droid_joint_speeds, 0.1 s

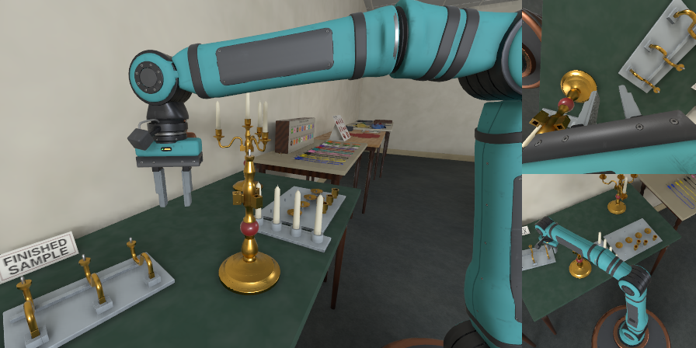R joints -46 7 92 0 82 78, 523 476 226, 0 -1 -100, 53 85 -1, 36. Base. Camera 67 605 411, 77 -58 -28, -60 -80 1

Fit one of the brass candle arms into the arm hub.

[-0.02, 0.29, -0.04, 0.03, -0.25, -1.31, 0.67, 0.000, 0.000, 0.00]
